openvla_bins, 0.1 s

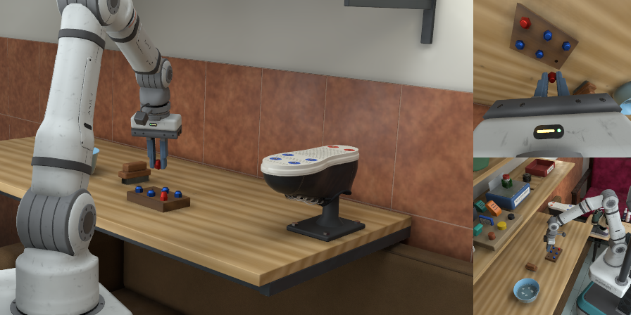R -188 13 1761, 0 92 39, -98 -7 18, 16. Base. Camera 478, 4 -98 -21

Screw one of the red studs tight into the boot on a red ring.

144 122 121 138 126 120 1 128 128 128
